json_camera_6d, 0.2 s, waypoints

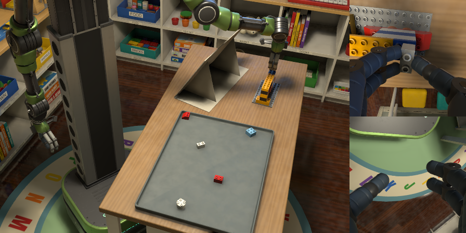R -577 142 1910, 27 87 41, 69 12 -71, 45, tips 0 -32 145, 12 30 147, -12 30 147. L 467 -241 1940, -3 78 63, 39 -57 72, 9, tips 0 12 144, 12 -14 147, -12 -14 146. Base. Camera 1989, 1 -76 -65
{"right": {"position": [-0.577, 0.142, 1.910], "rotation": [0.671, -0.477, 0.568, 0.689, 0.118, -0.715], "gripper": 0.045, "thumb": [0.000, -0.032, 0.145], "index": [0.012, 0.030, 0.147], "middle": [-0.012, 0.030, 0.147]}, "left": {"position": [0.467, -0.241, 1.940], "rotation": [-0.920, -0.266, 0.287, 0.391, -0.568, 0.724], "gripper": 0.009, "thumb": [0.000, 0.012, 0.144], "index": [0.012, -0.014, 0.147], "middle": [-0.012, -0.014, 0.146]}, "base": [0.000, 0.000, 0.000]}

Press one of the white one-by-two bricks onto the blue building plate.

{"right": {"position": [-0.577, 0.142, 1.911], "rotation": [0.673, -0.477, 0.566, 0.686, 0.114, -0.719], "gripper": 0.045, "thumb": [0.000, -0.032, 0.145], "index": [0.012, 0.031, 0.147], "middle": [-0.012, 0.031, 0.147]}, "left": {"position": [0.467, -0.241, 1.941], "rotation": [-0.920, -0.266, 0.288, 0.391, -0.570, 0.723], "gripper": 0.000, "thumb": [0.000, -0.012, 0.130], "index": [0.012, 0.010, 0.135], "middle": [-0.012, 0.008, 0.135]}, "base": [0.000, 0.000, 0.001]}
